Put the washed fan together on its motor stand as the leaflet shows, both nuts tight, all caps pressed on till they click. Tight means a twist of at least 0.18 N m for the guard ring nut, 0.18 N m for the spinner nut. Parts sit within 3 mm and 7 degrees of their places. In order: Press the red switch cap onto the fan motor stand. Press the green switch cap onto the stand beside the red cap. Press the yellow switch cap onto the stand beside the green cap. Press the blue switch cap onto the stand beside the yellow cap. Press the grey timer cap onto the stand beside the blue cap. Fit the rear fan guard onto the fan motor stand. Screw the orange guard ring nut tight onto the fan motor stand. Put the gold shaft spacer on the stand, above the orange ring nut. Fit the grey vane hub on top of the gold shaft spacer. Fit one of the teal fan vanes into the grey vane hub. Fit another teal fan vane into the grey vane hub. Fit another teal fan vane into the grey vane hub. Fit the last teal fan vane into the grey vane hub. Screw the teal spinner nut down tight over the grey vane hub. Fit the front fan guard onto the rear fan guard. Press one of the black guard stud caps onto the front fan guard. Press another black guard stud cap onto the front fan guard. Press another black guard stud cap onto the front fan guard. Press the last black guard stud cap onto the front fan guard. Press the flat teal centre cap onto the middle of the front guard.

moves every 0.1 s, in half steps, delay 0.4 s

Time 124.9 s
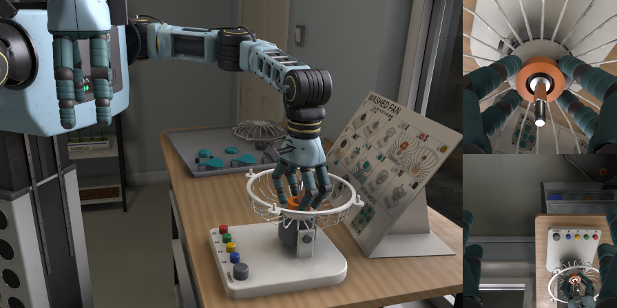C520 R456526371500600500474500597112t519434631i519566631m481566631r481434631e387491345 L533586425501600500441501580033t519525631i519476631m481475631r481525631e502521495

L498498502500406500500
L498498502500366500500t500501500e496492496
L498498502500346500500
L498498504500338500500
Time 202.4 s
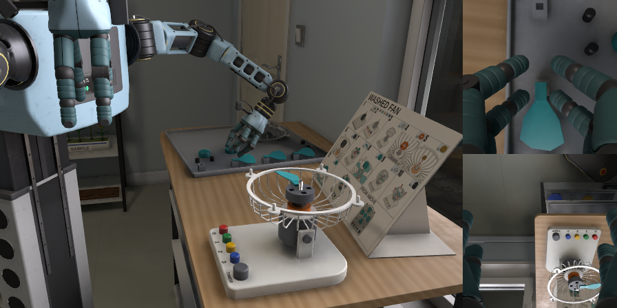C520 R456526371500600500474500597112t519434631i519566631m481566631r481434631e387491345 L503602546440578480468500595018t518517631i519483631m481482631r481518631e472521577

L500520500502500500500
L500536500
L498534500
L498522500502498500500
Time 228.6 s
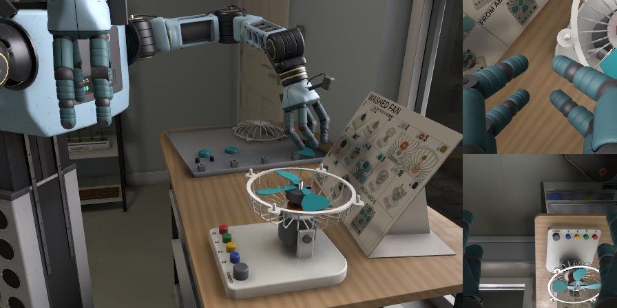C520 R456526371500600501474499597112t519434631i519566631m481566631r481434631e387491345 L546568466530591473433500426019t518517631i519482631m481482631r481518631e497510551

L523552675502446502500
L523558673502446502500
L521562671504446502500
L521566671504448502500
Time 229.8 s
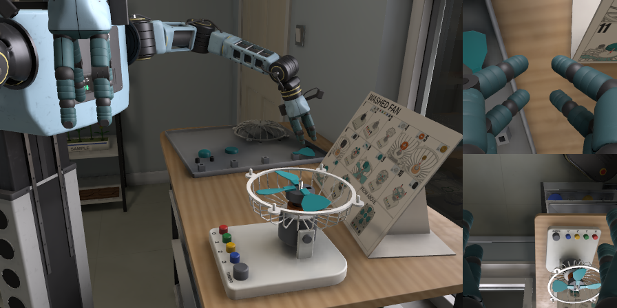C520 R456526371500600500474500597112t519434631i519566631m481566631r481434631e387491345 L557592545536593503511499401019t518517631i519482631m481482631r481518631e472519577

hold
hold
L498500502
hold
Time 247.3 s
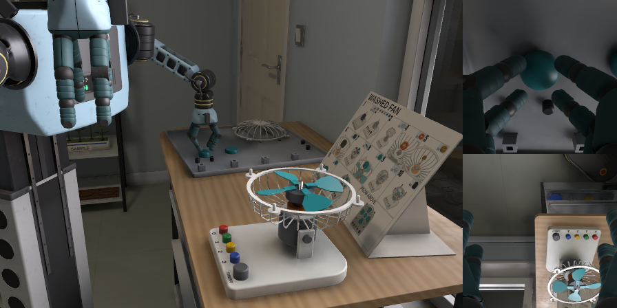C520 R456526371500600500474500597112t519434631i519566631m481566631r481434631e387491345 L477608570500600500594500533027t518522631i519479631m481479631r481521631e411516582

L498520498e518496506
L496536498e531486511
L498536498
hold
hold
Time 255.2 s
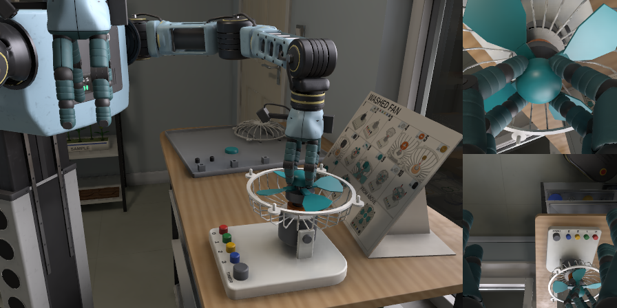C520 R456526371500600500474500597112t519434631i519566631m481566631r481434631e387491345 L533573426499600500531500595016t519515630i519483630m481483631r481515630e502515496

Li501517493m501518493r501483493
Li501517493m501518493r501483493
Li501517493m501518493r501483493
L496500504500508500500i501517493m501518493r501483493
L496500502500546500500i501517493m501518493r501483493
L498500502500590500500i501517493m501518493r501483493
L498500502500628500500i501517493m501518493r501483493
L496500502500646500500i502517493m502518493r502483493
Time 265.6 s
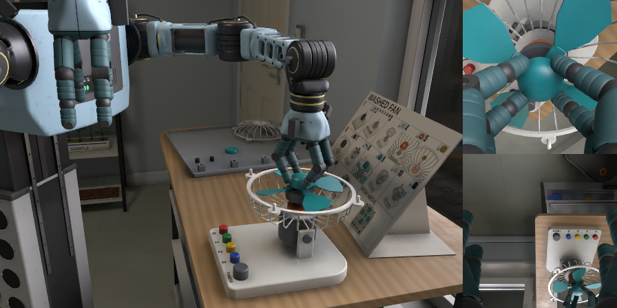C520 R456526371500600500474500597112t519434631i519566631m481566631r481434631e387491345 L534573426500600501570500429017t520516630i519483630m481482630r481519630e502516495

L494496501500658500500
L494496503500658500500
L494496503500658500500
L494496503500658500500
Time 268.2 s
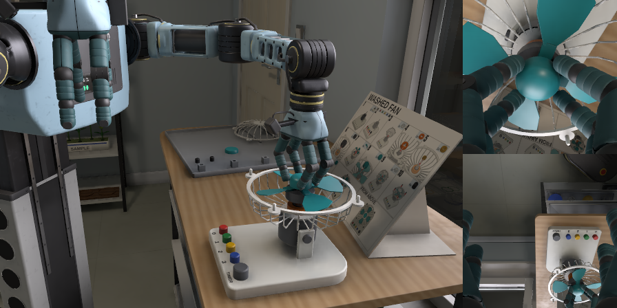C520 R456526371500600500474500597112t519434631i519566631m481566631r481434631e387491345 L533573426499600499442500582025t519520630i519478631m481477631r481522630e502517497

L498500504500408500500i500501500
L498498504500372500500m500501500
L498498504500352500500
L498498502500346500500
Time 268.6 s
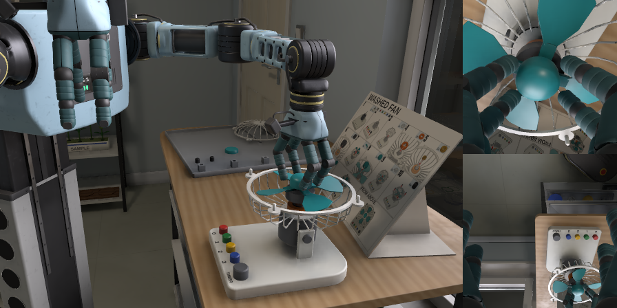C520 R456526371500600500474500597112t519434631i519566631m481566631r481434631e387491345 L533573426499600500441500580036t519525631i519474631m481474631r481526631e502517496

L498498502500344500500
L498498502500342500500
L498498502500342500500
L498498502500342498500
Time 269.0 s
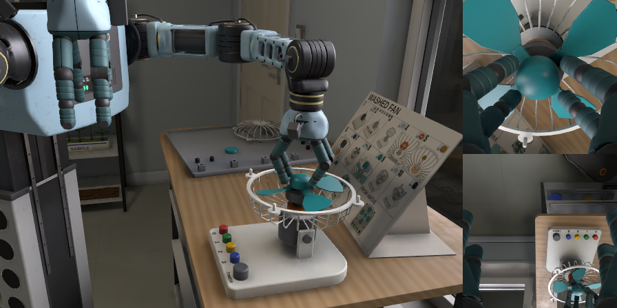C520 R456526371500600500474500597112t519434631i519566631m481566631r481434631e387491345 L533573426500600500405500530035t518525631i519474631m481474631r481526630e502517496

L498500502500342498500
L498500502500342498500
L500500502500342500500e497494494
L500498502500342500500
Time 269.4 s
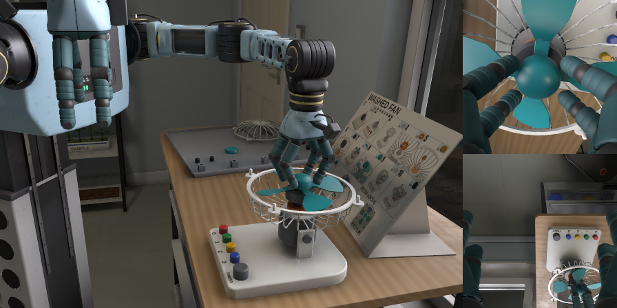C520 R456526371500600500474500597112t519434631i519566631m481566631r481434631e387491345 L533573426500600500413500450035t518525631i519474631m481474631r481526630e502517496

L500498502500342500500
L500498504500342500500
L500498504500342498500
L500498504500342498500
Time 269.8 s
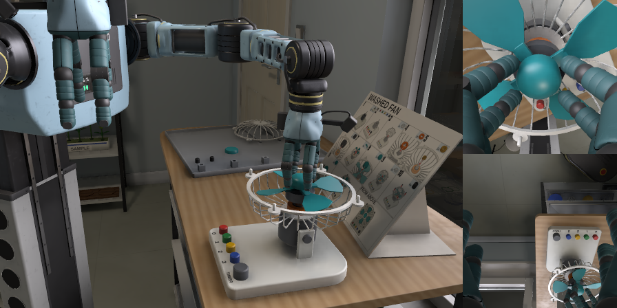C520 R456526371500600500474500597112t519434631i519566631m481566631r481434631e387491345 L533573425501600500478500402035t518525631i519474631m481474631r481526630e502517496

L500498504500342498500
L498498504500342500500
L498500504500342500500
L498500504500342500500
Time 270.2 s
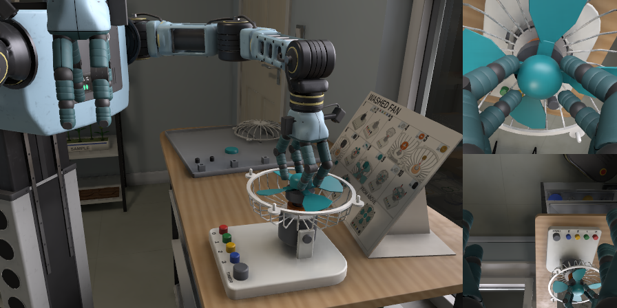C520 R456526371500600500474500597112t519434631i519566631m481566631r481434631e387491345 L533573425501600501557500418035t518525631i519474631m481474631r481526630e502516496

L500500504500342500500
L500498504500342500500
L500498504500342500500
L498498504500342500500
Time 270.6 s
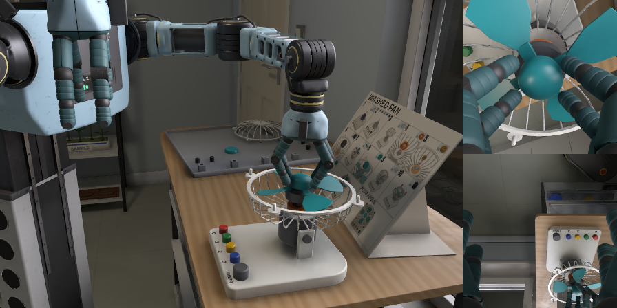C520 R456526371500600500474500597112t519434631i519566631m481566631r481434631e387491345 L533573426500600501599500486035t518525631i519474631m481474631r481526630e502515495

L498498504498348500500
L498498504498388500500
L498500504498432500500
L498500504500470500500
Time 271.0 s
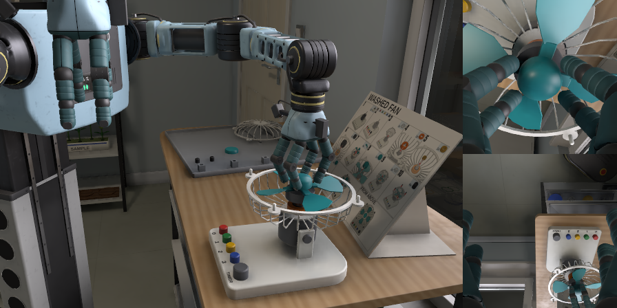C520 R456526371500600500474500597112t519434631i519566631m481566631r481434631e387491345 L534573426500600501577500563035t518525631i519474631m481474631r481526630e502515495

hold
hold
hold
Lt500495500i500504500m500505500r500496500
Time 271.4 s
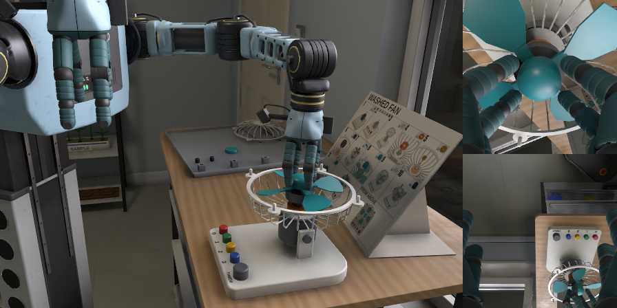C520 R456526371500600500474500597112t519434631i519566631m481566631r481434631e387491345 L533573426499600500530500595035t518525631i519474631m481474631r481526630e502515496

hold
Lt500495500i500504500
Lt500495500i500504500m500502500r500496500
Lt500495500i500504500m500499500r500496501
Lt500499500i500504501
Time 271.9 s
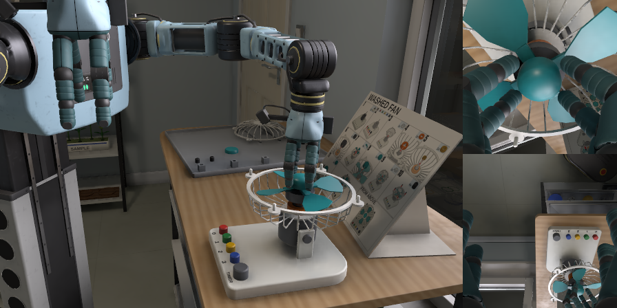C520 R456526371500600500474500597112t519434631i519566631m481566631r481434631e387491345 L533573426499600501527500596033t518525631i519475631m481475631r481525630e502515495

Lt500499500i500501500m500502500r500499500
Lt500494498i500508497m500511497r500493497
Lt500489496i500515494m500519494r500486494
Lt500486494i500519492m500521492r500481492
L498496504500508500500t500491497i500512496m500513496r500488496
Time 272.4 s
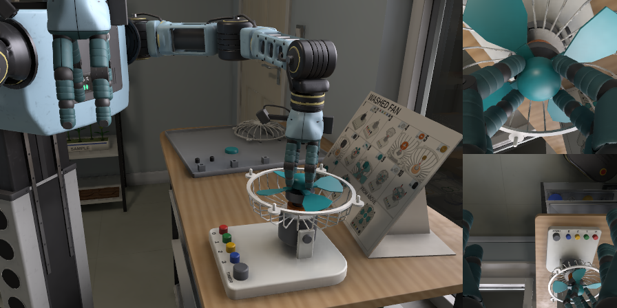C520 R456526371500600500474500597112t519434631i519566631m481566631r481434631e387491345 L533573426499600501528500596023t518519631i519480632m481477631r481521631e502515495

L498496504500546500500t500492497m500512496
L498496504500590500500r500490497
L498496502500628500500
L498496502500648500500t499491497i500514495m500514495r500487496
L498496502500654500500t499490496i500516494m500516494r500485495
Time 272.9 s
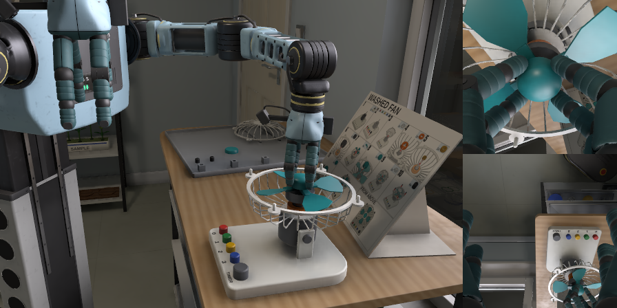C520 R456526371500600500474499597112t519434631i519566631m481566631r481434631e387491345 L533574426499600501528500596019t519517630i519482630m481481630r481519630e502515496

L498496502500658500500t499488496i500518493m500517494r500483494
L498496502500658500500
L498496502500658500500r500484494
L496496502500658500500i500517493
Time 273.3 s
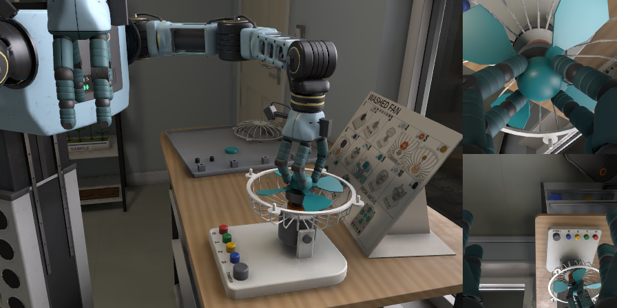C520 R456526371500600500474500597112t519434631i519566631m481566631r481434631e387491345 L534573426500600501573500568019t519517631i519482630m481481631r481519630e502515495

L496496502500658500500
L496496502498658500500
L496496502498658500500
L496496502498658500500
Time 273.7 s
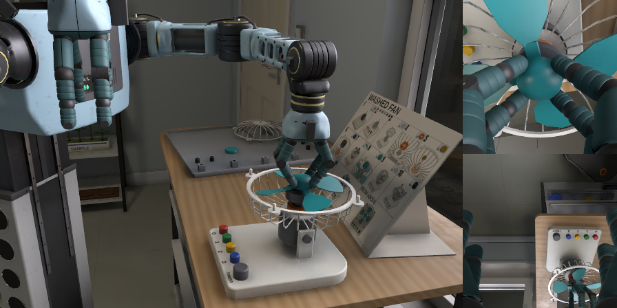C520 R456526371500600500474500597112t519434631i519566631m481566631r481434631e387491345 L534574426500600501600500492019t519517631i519482630m481481631r481518630e502516495

L494496503500660500500
L494496503500660500500
L494496503500658500500
L494496503500658500500
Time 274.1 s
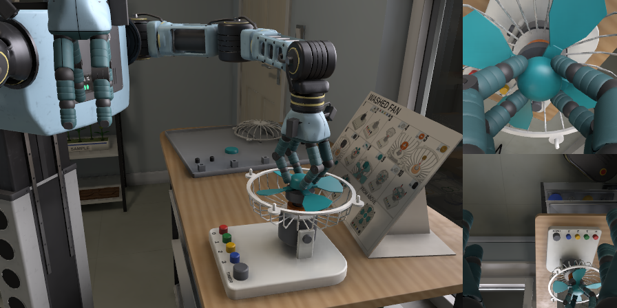C520 R456526371500600500474500597112t519434631i519566631m481566631r481434631e387491345 L534574426500600501562500422019t519517631i519482630m481481631r481518630e502516496

L494496503498658500500
L493496505498658500500
L495496506500658500500
L495496506500658500500
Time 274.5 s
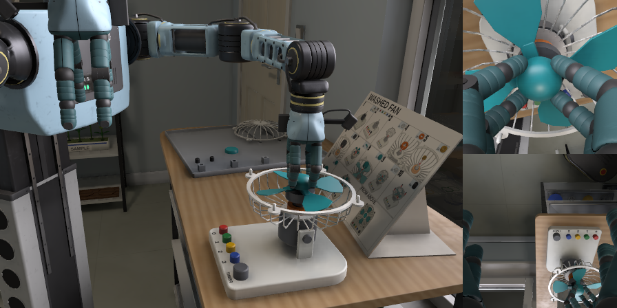C520 R456526371500600500474499597112t519434631i519566631m481566631r481434631e387491345 L534574425501600500484500401019t519517631i519482630m481481631r481518630e502516496

L495496506500660500500
L495496506500660500500
L497498506500660500500
L497498506500658500500
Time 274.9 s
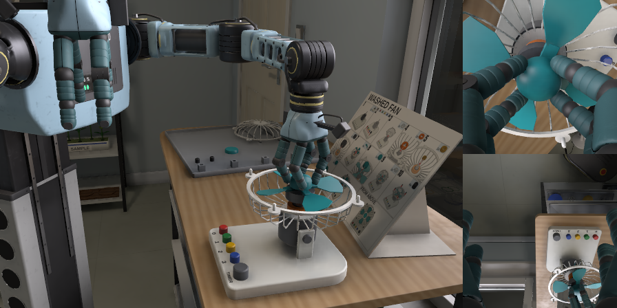C520 R456526371500600500474499597112t519434631i519566631m481566631r481434631e387491345 L533574425501600499417500445019t519517631i519482630m481481631r481518630e502517497

L497496506500650500500
L497496506500612500500
hold
L498496504500530500500
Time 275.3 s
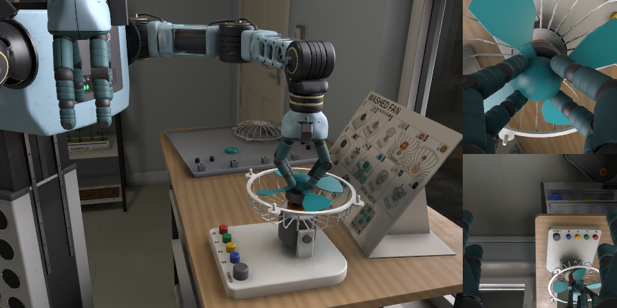C520 R456526371500600500474499597112t519434631i519566631m481566631r481434631e387491345 L533574425500600499403500525018t519516631i519482630m481481631r481518630e502517497

hold
Li501518493m501518493r501485494
Lt499491496i501515494m501515494r501488495
Lt499490496i501517493m501517493r501486494
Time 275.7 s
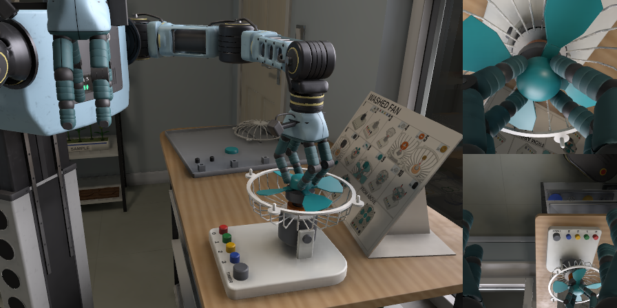C520 R456526371500600500474499597112t519434631i519566631m481566631r481434631e387491345 L533574426500600499438500579018t519516631i519482630m481481631r481518630e502517497

Lt500492497i501514495m501513495r501488496
Lt500497499i500505499m500505499r500496499
Lt500501500i500499500m500499500r500501500
Lt500503500i500497500m500497500r500503500
Lt500505500i500495500m500495500r500505500
L498498504t500508500i500493500m500494500r500507500
Li500493500m500494500r500506500
Li500496500m500497500r500503500
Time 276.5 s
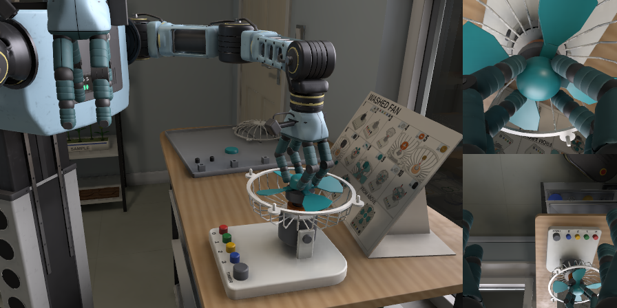C520 R456526371500600500474500597112t519434631i519566631m481566631r481434631e387491345 L533574426500600499442500581021t519518631i519480631m481479631r481519631e502517497

L500500504500492500500t500501500i500499500m500501500
L498500504500454500500i500502500m500502500
L498498504500410500500
L498498502500372500500
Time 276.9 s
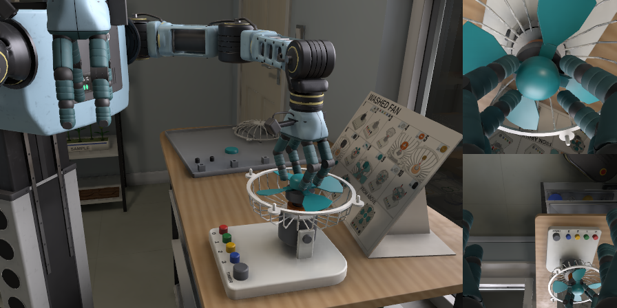C520 R456526371500600500474500597112t519434631i519566631m481566631r481434631e387491345 L533573426500600499442500581036t519525631i519473631m481473631r481526631e502517496

L498498502500354500500
L498498502500346500500
L498500502500344500500
L498500502498342500500
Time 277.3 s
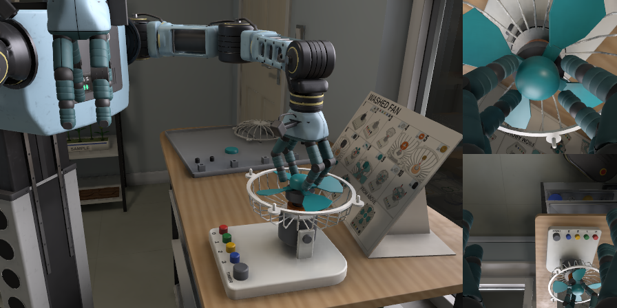C520 R456526371500600500474500597112t519434631i519566631m481566631r481434631e387491345 L533574426500600500423500564035t519526631i519474631m481474631r481526631e502517497

L498500502498342500500
L498498502500342500500
L498498502500342500500
L498498502500342500500
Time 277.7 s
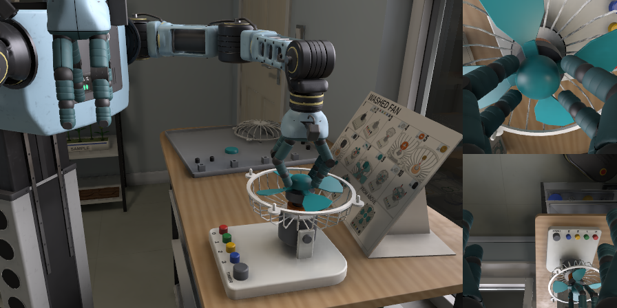C520 R456526371500600500474500597112t519434631i519566631m481566631r481434631e387491345 L533573426500600500401500490035t519526631i519475631m481474631r481526631e502517496

L500498502500342498500e497492494
L500498502500342498500
L500498504500342500500
L500498504500342500500
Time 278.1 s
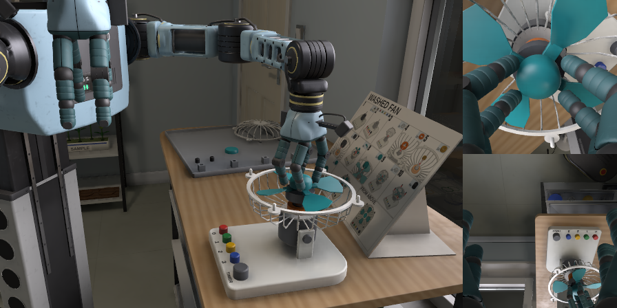C520 R456526371500600500474500597112t519434631i519566631m481566631r481434631e387491345 L533573425500600500440500420035t519526631i519475631m481474631r481526631e502517496

L500498504500342500500
L500500504500342500500
L500500504500342500500
L500500504500342500500
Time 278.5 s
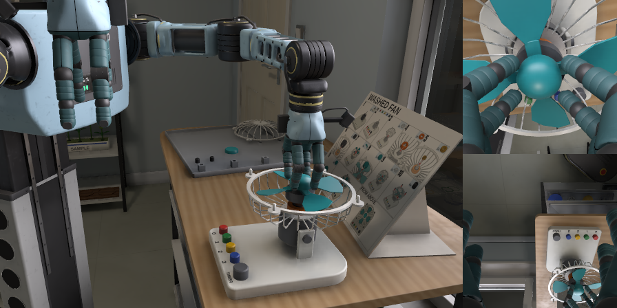C520 R456526371500600500474500597112t519434631i519566631m481566631r481434631e387491345 L533573425501600500518500402035t519526631i519475631m481474631r481526631e502516496

L498498504500342500500
L498498504500342500500
L498498504500342500500
L498498504500342500500
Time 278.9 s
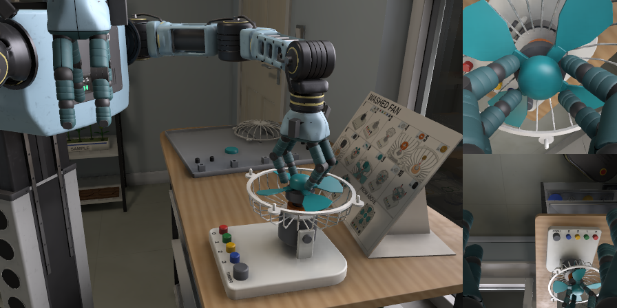C520 R456526371500600500474500597112t519434631i519566631m481566631r481434631e387491345 L533574426500600501585500447035t519526631i519475631m481474631r481526631e502516496

L498498504500342500500
L498500504500342500500
L498500504500348500500
L498500504500388500500
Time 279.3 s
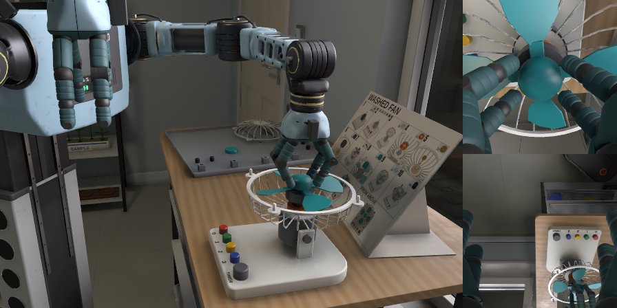C520 R456526371500600500474500597112t519434631i519566631m481566631r481434631e387491345 L533573426500600501596500527035t519526631i519475631m481474631r481526631e502516495

L500498504500432500500
hold
hold
hold
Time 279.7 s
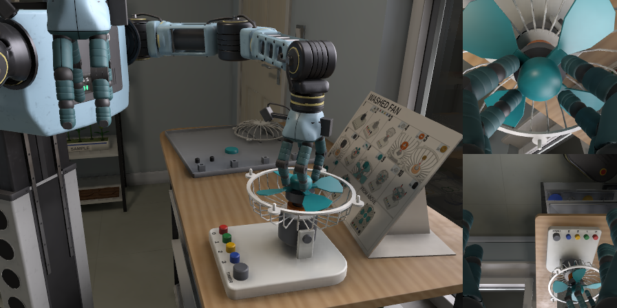C520 R456526371500600500474500597112t519434631i519566631m481566631r481434631e387491345 L533574426500600501547499588035t519526631i519475631m481474631r481526631e502515495

hold
Lt500496500i500505500m500505500r500496500
hold
Lt500496500i500505500m500505500
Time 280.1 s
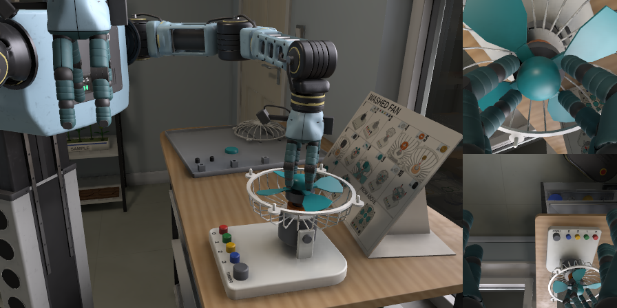C520 R456526371500600500474500597112t519434631i519566631m481566631r481434631e387491345 L533573426499600501528499596035t519526631i519475631m481474631r481526631e502515495

Lt500496500i500505500m500505500r500496500
Lt500496501i500505500m500500499r500496501
Lt500496501i500499500m500499500
Lt499500500i500502499m500503499r500499500
L498500504t499496498i500510497m500512497r500493497
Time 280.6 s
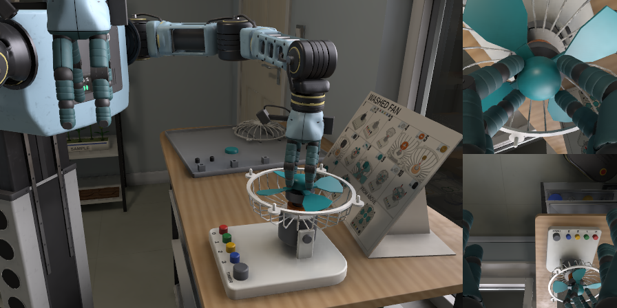C520 R456526371500600500474500597112t519434631i519566631m481566631r481434631e387491345 L533573426499600501528499596027t519522631i519479631m481478631r481522630e502515495

Lt500491495i500519493m500520493r500486494
Lt500488495i500522492m500522492r500482493
L498498504498508500500t500491497i500517494m500518494r500485495
L500498504498546500500t500494499i500512496m500514496r500488496
L500498504500590500500t500493498i500514495m500516494r500485495
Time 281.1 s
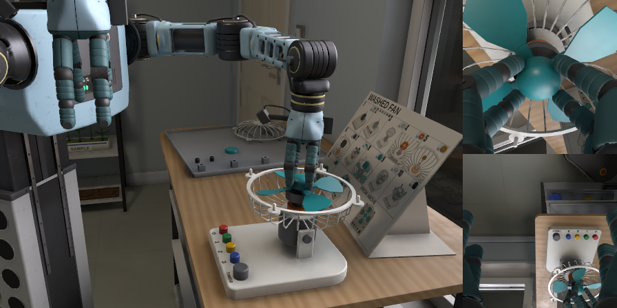C520 R456526371500600500474500597112t519434631i519566631m481566631r481434631e387491345 L533573426499600501528499596024t519519631i519479631m481479631r481520631e502515495

L500498504500628500500t499492497i500516494m500518493r500483494
L500498504500648500500t499490496i500519492m500520492r500481493
L500498502500654500500
L500498502500658500500
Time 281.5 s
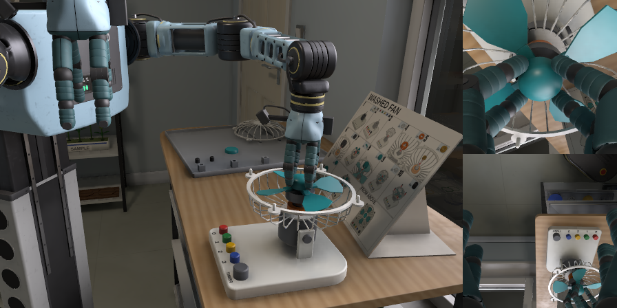C520 R456526371500600501474499597112t519434631i519566631m481566631r481434631e387491345 L533574426499600500533500594019t519517630i519482631m481481631r481520630e502515496

L498498502500658500500t500491497
L498498502500658500500
L498498502500658500500
L496498502500658500500
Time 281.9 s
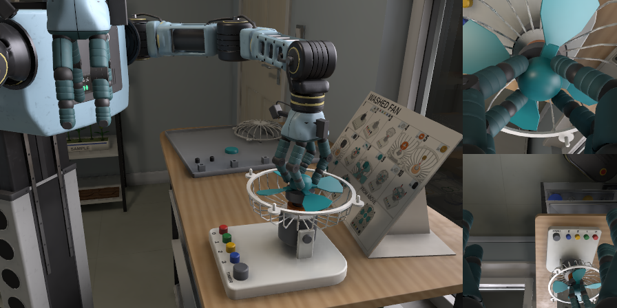C520 R456526371500600500474500597112t519434631i519566631m481566631r481434631e387491345 L533574426500600501586500551018t519517630i519482631m481481631r481519630e502516495

L496498502500658500500
L496498502498658500500
L496498502498658500500
L496498502498660500500
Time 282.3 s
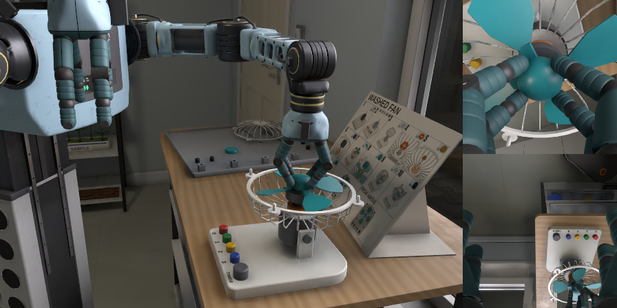C520 R456526371500600500474500597112t519434631i519566631m481566631r481434631e387491345 L534574426500600501596500472018t520517630i519482631m481481631r481519630e502516495

L494498501500660500500
L494498501500660500500
L494498501500658500500
L494498503500658500500
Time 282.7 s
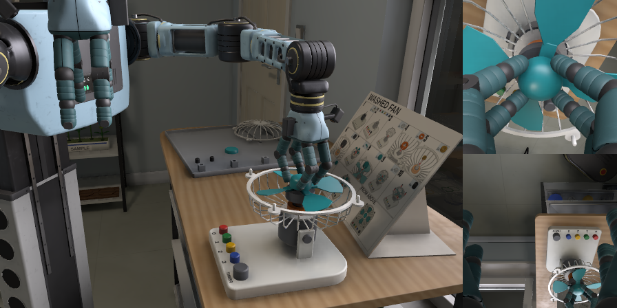C520 R456526371500600500474500597112t519434631i519566631m481566631r481434631e387491345 L534574426501600500544500410018t520517630i519483631m481481631r481519631e502516496

L494498503500658500500
L494498503500658500500
L494498503500658500500
L493498505500658500500
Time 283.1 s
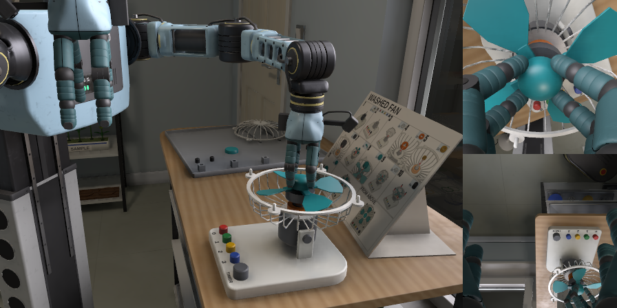C520 R456526371500600500474500597112t519434631i519566631m481566631r481434631e387491345 L534574426501600500464500407018t520517630i519482631m481481631r481519631e502517496

L493498505500660500500
L495498506500660500500
L495498506500660500500
L495498506500650500500
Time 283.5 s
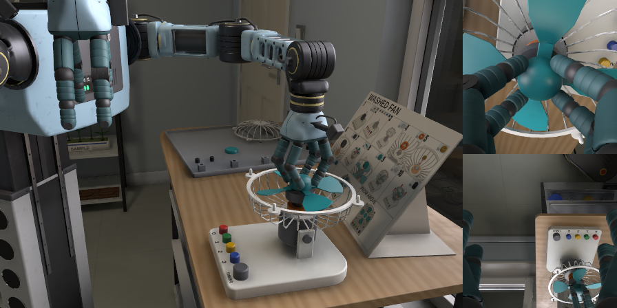C520 R456526371500600500474499597112t519434631i519566631m481566631r481434631e387491345 L534574425500600499407500463018t520516630i519482631m481481631r481519631e502517496

L495498506500612500500
hold
L497498506500530500500
hold
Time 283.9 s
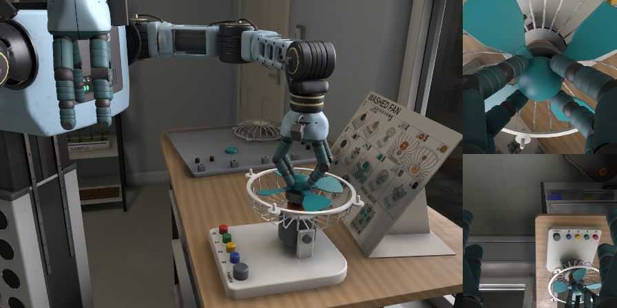C520 R456526371500600501474499597112t519434631i519566631m481566631r481434631e387491345 L533574425500600499410500544018t520516630i519482631m481481631r481519631e502517497

hold
hold
hold
Li500518493r500483494
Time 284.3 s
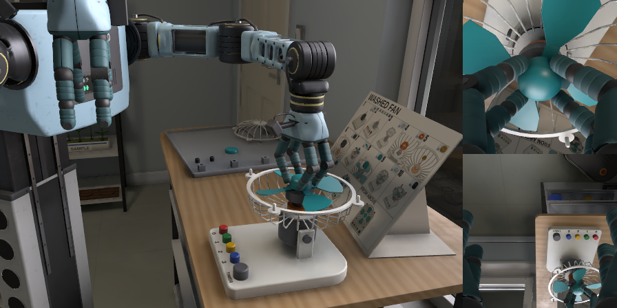C520 R456526371500600500474499597112t519434631i519566631m481566631r481434631e387491345 L533574425500600499441500581018t520516630i519482631m481481631r481519631e502517497

Lt499496498i500512495m500513495r500488496
Lt499503501i500501499m500502499r500498499
Lt499509501i500493500m500495500r500505500
Lt499509501i500492500m500494500r500507500
Lt499508501i500493500m500494500r500507501
Lt500503500r500504500
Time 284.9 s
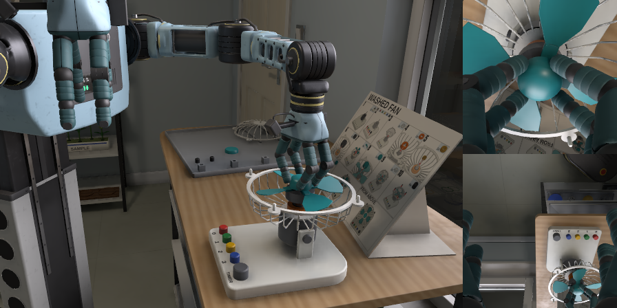C520 R456526371500600501474499597112t519434631i519566631m481566631r481434631e387491345 L533574425500600499443500582018t520516630i519482631m481481631r481519631e502517496

L498500502i500499500m500499500r500501500
L498500502500492500500t500499500
L498500502500452500500i500501500
L498498504500404500500
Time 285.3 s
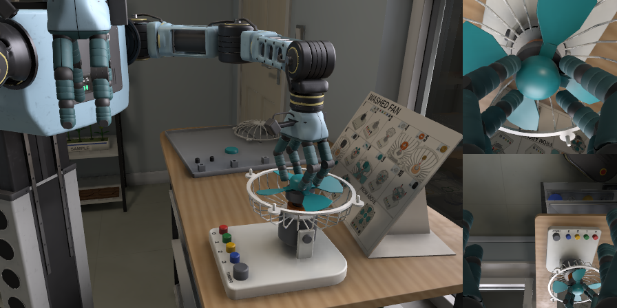C520 R456526371500600500474500597112t519434631i519566631m481566631r481434631e387491345 L533574426500600499442500582034t518525631i519475631m481475631r481525631e502517497

L498498504500366500500
L498498502500346500500
L498498502500338500500
L498498502500334500500
